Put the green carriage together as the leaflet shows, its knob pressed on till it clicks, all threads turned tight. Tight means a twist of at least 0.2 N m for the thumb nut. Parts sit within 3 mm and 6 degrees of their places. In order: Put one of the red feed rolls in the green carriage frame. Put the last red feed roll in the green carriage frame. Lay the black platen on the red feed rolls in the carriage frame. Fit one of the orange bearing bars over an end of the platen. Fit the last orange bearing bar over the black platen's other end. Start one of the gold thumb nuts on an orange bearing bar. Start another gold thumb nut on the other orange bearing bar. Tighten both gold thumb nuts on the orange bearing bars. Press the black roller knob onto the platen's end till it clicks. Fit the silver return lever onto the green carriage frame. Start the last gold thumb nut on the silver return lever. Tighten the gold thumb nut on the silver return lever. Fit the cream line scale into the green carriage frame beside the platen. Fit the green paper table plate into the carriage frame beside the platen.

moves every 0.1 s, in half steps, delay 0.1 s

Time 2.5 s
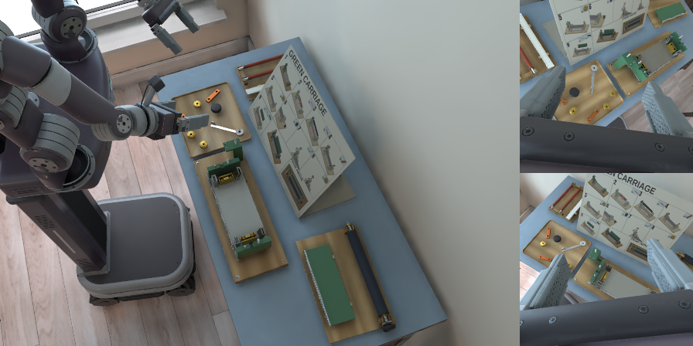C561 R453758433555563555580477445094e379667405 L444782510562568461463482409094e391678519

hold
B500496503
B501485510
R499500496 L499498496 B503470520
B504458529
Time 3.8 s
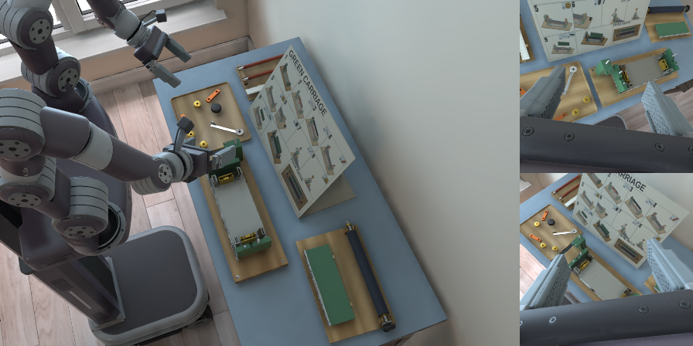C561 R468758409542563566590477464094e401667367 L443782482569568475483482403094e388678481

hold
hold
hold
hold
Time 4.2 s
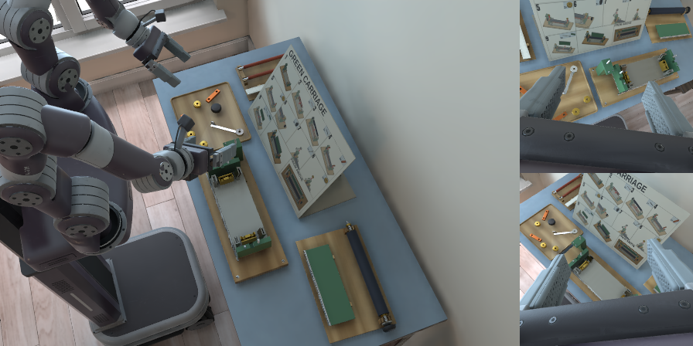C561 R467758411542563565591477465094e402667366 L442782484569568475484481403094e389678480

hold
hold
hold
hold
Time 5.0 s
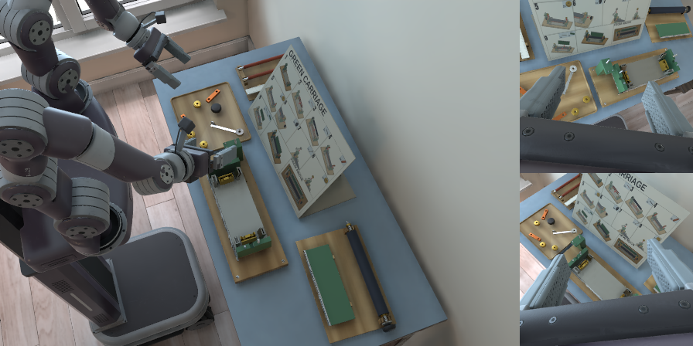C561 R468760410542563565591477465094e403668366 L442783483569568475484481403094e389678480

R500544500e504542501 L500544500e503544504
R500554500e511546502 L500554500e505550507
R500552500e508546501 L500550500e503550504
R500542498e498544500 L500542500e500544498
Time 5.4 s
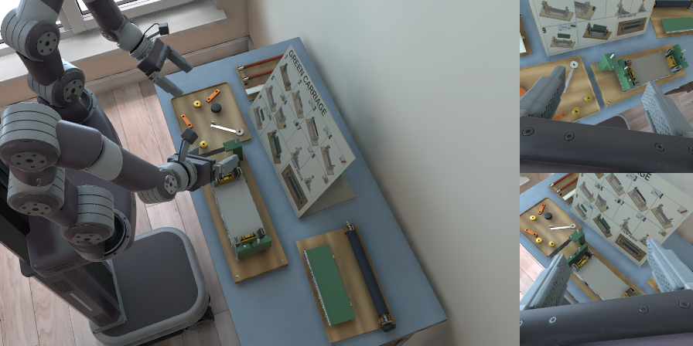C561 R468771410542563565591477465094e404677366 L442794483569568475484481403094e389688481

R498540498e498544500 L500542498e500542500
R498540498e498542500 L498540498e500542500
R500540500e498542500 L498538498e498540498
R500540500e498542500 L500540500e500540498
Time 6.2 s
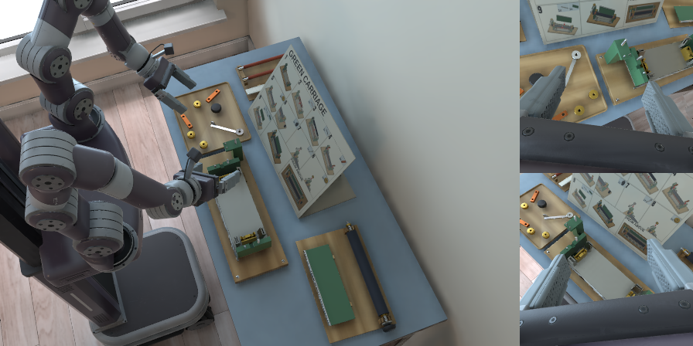C561 R468789410542563566591477465094e404696366 L442813483569568475484482403094e389707481

R498522498e486532498 L500522500e492526491
hold
hold
hold
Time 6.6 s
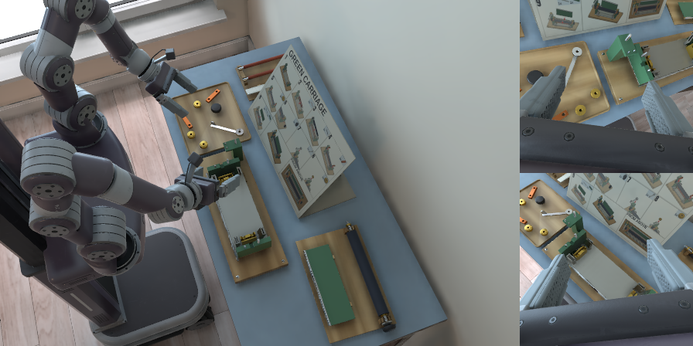C561 R468793410542563566591477464094e402702366 L442817483569568475484482403094e388713479

hold
hold
R527510479495502497462 L521506527503498504460
R557522456489504494500 L544512557505496507460
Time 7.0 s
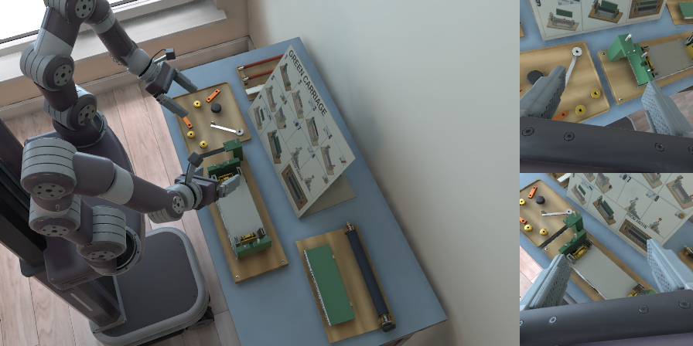C561 R468794409542563565590476465093e402702366 L443817484569568476484482403094e389713480

R583530439485502492500 L565520582506492509460
R600536429481500493500 L577526599508488509500
R604538422477498494500 L582530604509484507500
R602540420474496492500 L581532606511480504500
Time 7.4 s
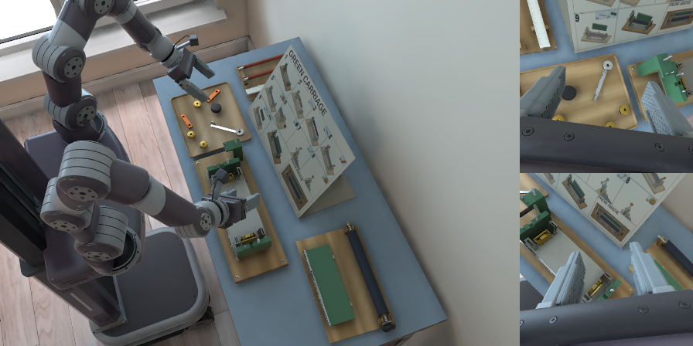C561 R487801396545568557589468468056e418704365 L458822502565574483491485402079e397717487

R600538418474492492500 L579534606511478504472
R600536418472490492500 L576536605511478502500
R600538420470490493500 L578540604512476500500
R600538420471488495500 L578544604512474498500
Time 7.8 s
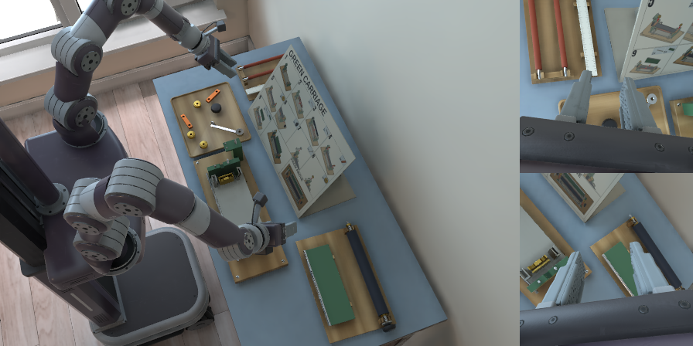C561 R510809379545576546589458482056e438711360 L475830525565576497506491401036e409728497

R602536418469488495500 L576544603512474496500
R602536418466488493500 L574546601512474496500
R602536418466486493500 L571546596511474494500
R600534418466486493500 L563544587509476492500
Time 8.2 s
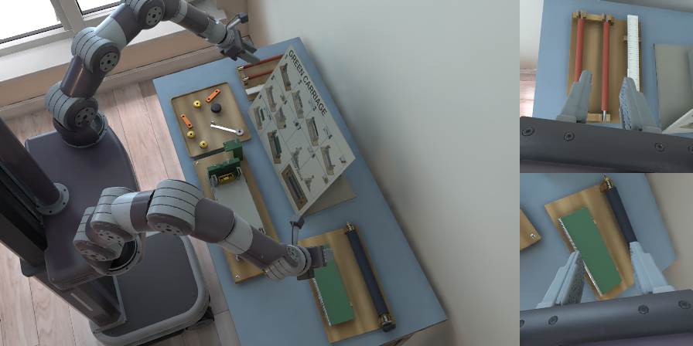C561 R532818362543584532589454501056e455721354 L492841547565575514524497403036e419745505

R595532423466488493500 L548532567507482493500
R586530431470490493500 L532520545507488493500
R564522447477494494500 L516508524505492495500
R543512464483496495500
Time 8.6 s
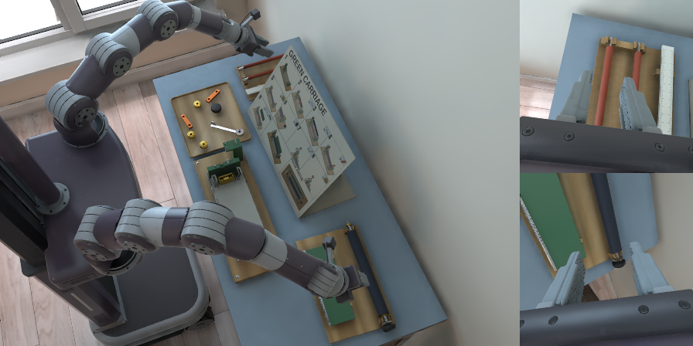C561 R552826346544588517586454520056e468736350 L501848560566571524535499406036e425761509

R521504482
hold
R500496498
hold
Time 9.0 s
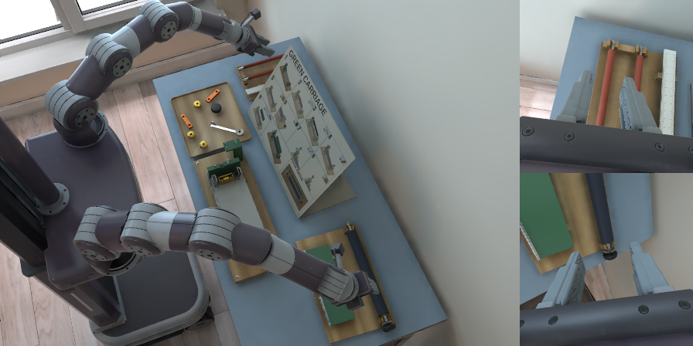C561 R556827343545588513585453524056e471741349 L502848560566571525536500407036e425762509

hold
hold
L496498499
R496496501
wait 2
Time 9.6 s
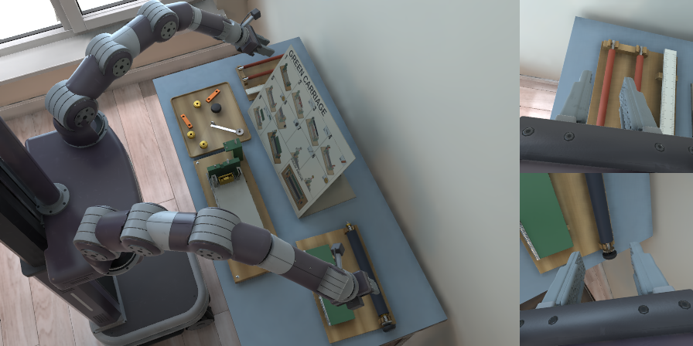C561 R556827343545588513585453524056e471741349 L502848560566571526536500407036e425762509

hold
L506512499500502500500
L512528498
L516544499500502500500
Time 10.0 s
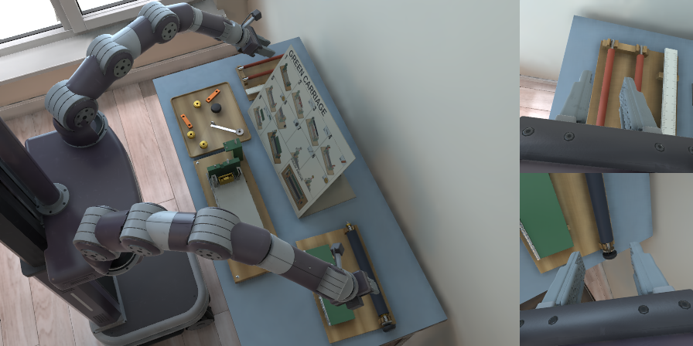C561 R556827343545588513585453524056e471741349 L503850560566571525535500406036e426763510

L514550500500504500500
L508540499
L500524500
L498512498
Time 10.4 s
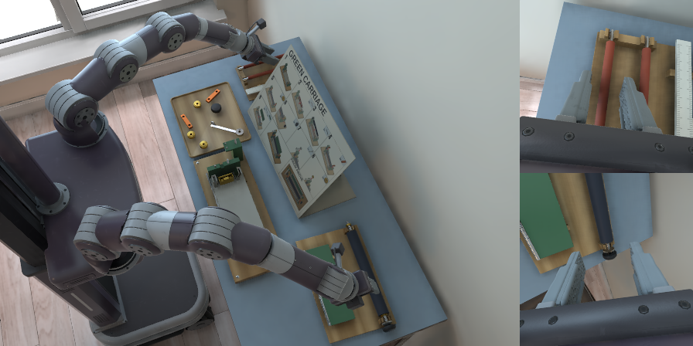C561 R556827343545588513585453524056e471741349 L506859560566571523533500406036e428774510

L498504498
L498502498
hold
hold
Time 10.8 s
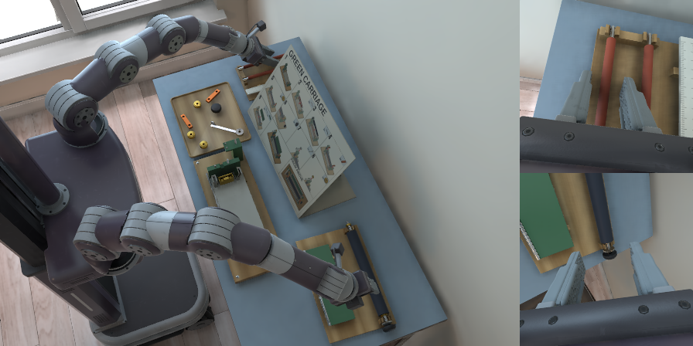C561 R556827343545588513585453524056e471741349 L506861560566571524534500406036e428776510

L496498499500500500464
hold
hold
hold
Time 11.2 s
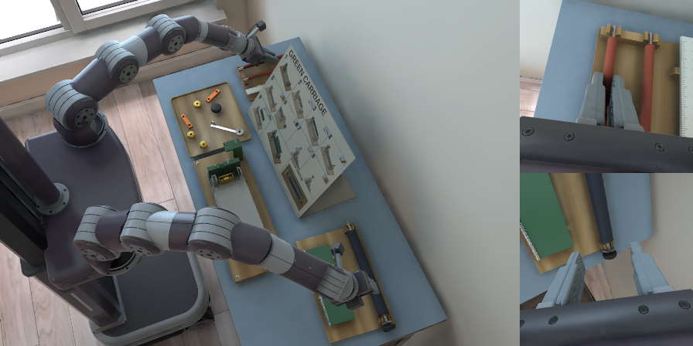C561 R556827343545588513585453524056e471741349 L506861560566571524534500406011e428776510

hold
hold
L497468494
L496434487500502500500
L495404468500508502500
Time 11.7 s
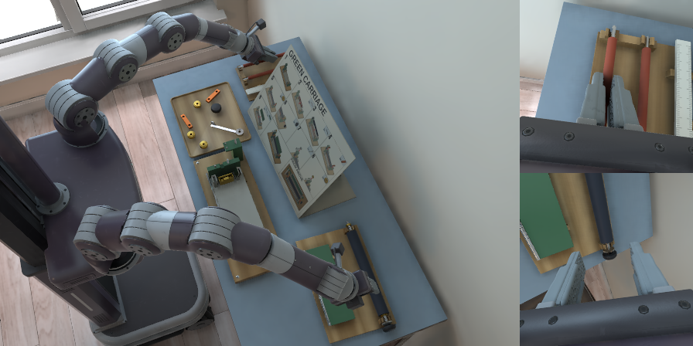C561 R556827343545588513585453524056e471741349 L506857560566571524534500406010e428773510

L492388453498512502500
L491380445498514502500
L490380441498514502500
L490380441498514502500
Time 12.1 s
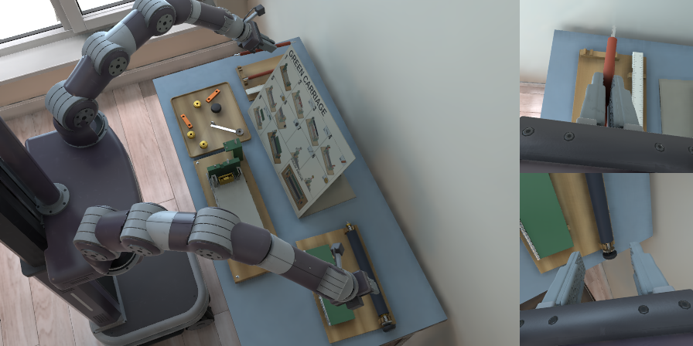C561 R556827343545588513585453524056e471741349 L504833550567572518526500403010e425751505

L490380443498514502500
L490380443500516502500
L490382443500516502500
L490386441498516502500
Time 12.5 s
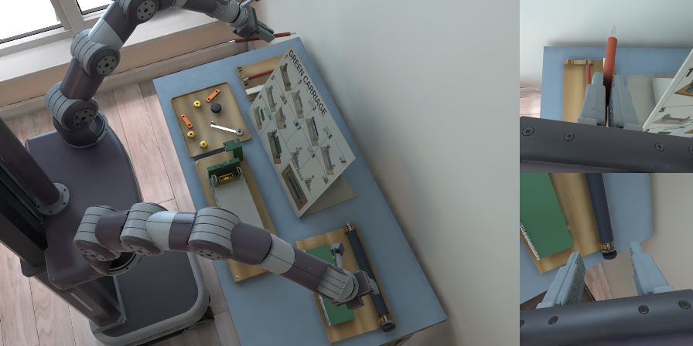C561 R556827343545588513585453524056e471741349 L503807538568572512516501401010e419730496

L489394435499518504500
L485426409499524504500
L480462384498530502500
L480490371498536502500
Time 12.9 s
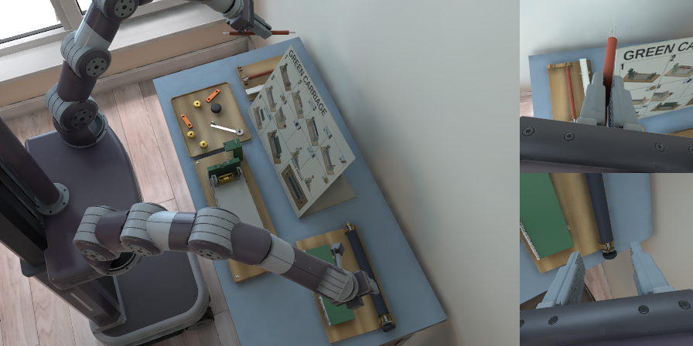C561 R556827343545588513585453524056e471741349 L500789520567574501500501400010e411717485

L478510370498538502500
L479532374498536500500
L477550378498536500500
L478556380498538500500
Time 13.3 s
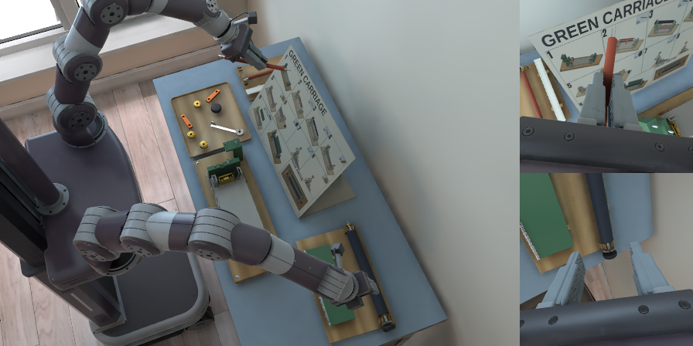C561 R556827343545588513585453524056e471741349 L496794493565575484475501403010e408712476

L478556380496538501500
L476556378496538499500
L476558378498540498500
L476556380498540498500
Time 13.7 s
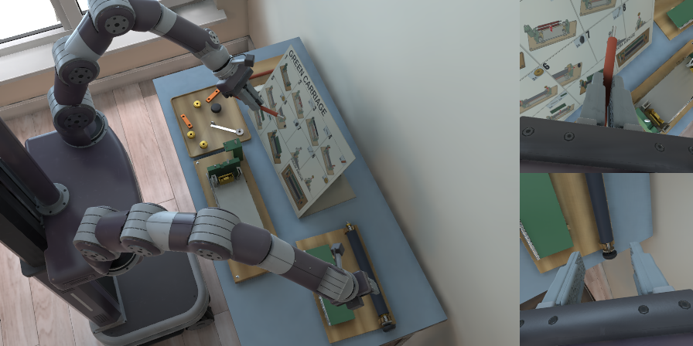C561 R556827343545588513585453524056e471741349 L492807466557574466449500414010e412714471

L474556381496540499500
L474558383496542499500
Re502504500 L474558383495542497500e553536467
L474556383495542497500
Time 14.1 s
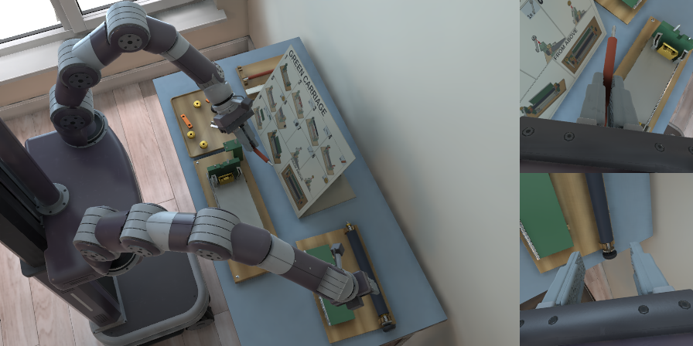C561 R556827343545588513585453524056e471741349 L488820440545574449425499433010e420720465

L473556385495542497500
L475554397495538497500
L477550413495532497500
L484540440498522498500
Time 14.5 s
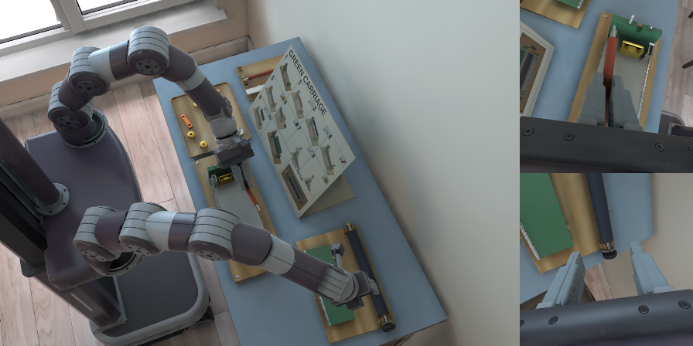C561 R556827343545588513585453524056e471741349 L483832417529572437409499458010e431730456

L488528464498514498500
L493512483
L495502495
hold
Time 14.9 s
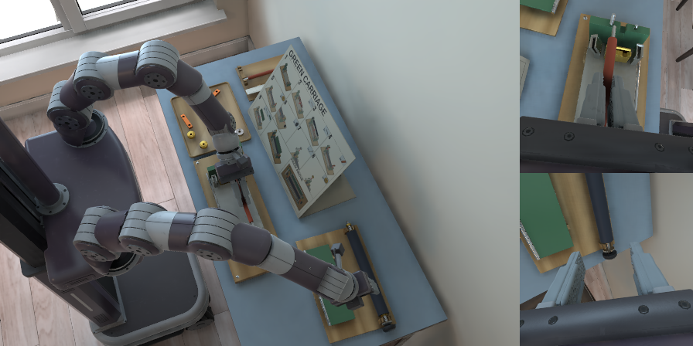C561 R556827343545588513585453524056e471741349 L481838409524571433406500466010e435736451

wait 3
L498498502
hold
hold
L494518501504500501500
L490538502509500503500
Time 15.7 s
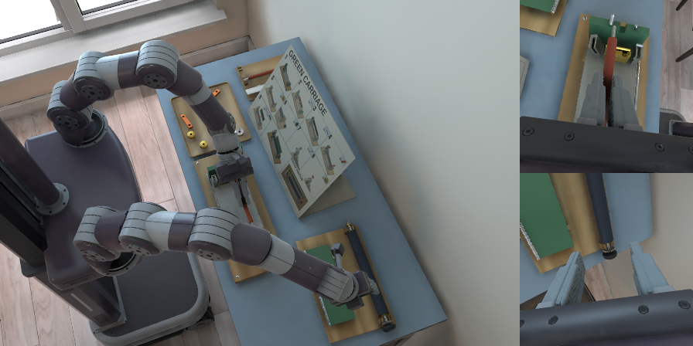C561 R556827343545588513585453524056e471741349 L481838409524571433406500466010e435736451

L492548501506500501500
L494548501504500501500
L494538501
L496524501
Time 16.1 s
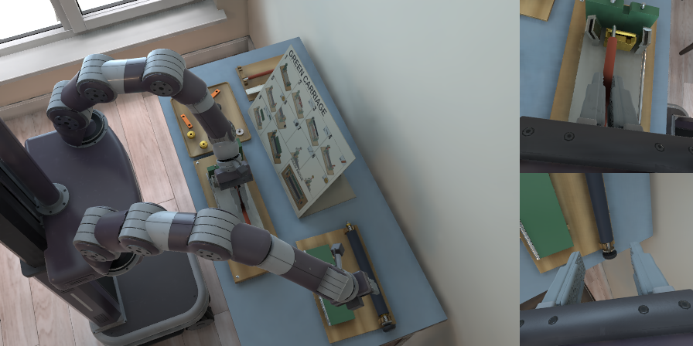C561 R556827343545588513585453524056e471741349 L480848409522574437406499466010e438743450

L499510496
L501502494498500498500
L499504494495500497500
L498506498493500497500
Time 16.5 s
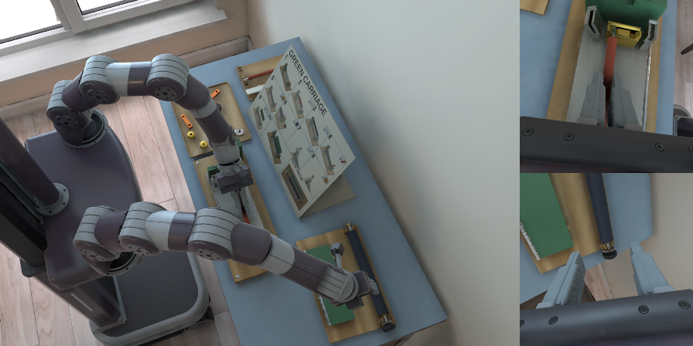C561 R556827343545588513585453524056e471741349 L480851409523574436406500466010e440746449

L498504498496502499500
hold
hold
hold
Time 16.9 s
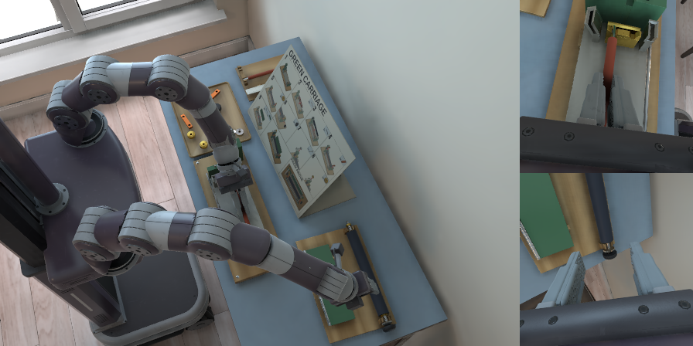C561 R556827343545588513585453524056e471741349 L480852409524571434406500466010e440747450

L498500498498500500510
L498492500500500500507
L498460500
L499426506500498500515
L504412536500488500500
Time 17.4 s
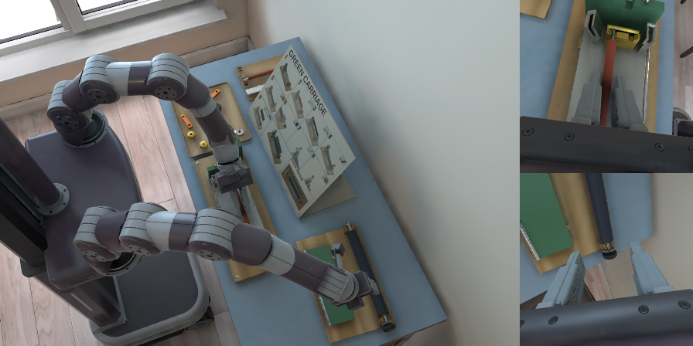C561 R556827343545588513585453524056e471741349 L481848408524572435406500466017e439744450

L514418569502476502492
L521436598502466502500
L526452619504458501500
L527460627505454503518
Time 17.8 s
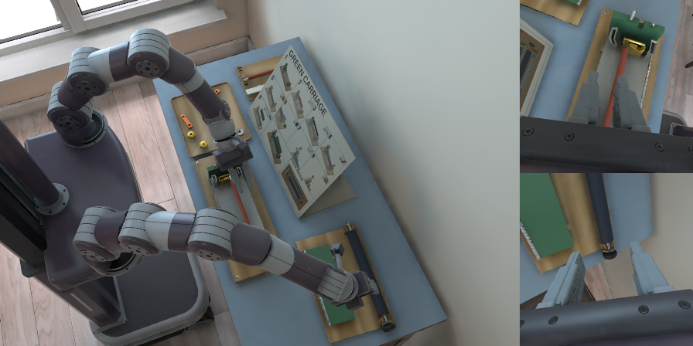C561 R556827343545588513585453524056e471741349 L483832422534573440413500451018e430730457

L528460629505452503500
L526460631504452501500
L526460633504454501500
L526460633502454502500
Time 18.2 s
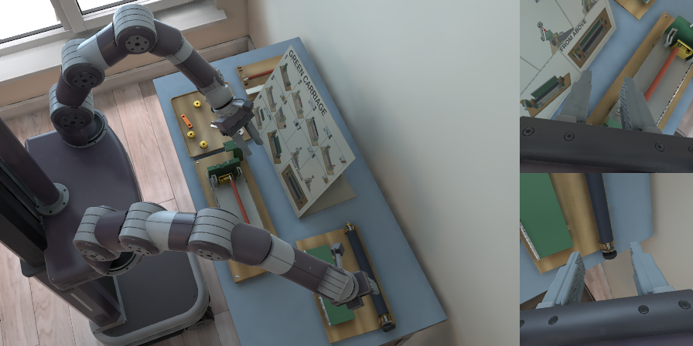C561 R556827343545588513585453524056e471741349 L490823450551575457435500424036e423722467

L526458633502454502500
L524458634502456500500
L523460634504456499500
L523460634504456499500
